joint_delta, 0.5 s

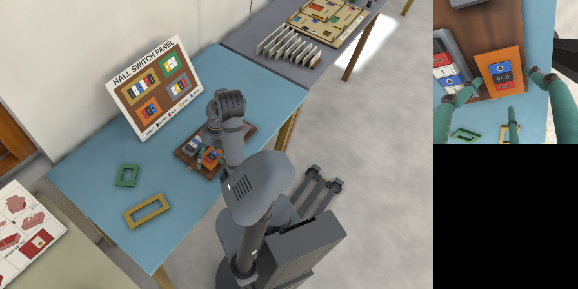R joints -31 39 21 129 -153 -44 22, 443 97 998, -10 18 -98, -53 -84 -10, 108. Torso joints 840. Base. Camera -270 366 2219, 52 -23 -82, -38 -92 1

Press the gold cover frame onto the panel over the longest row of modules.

R468484441504513450590503 B500500500
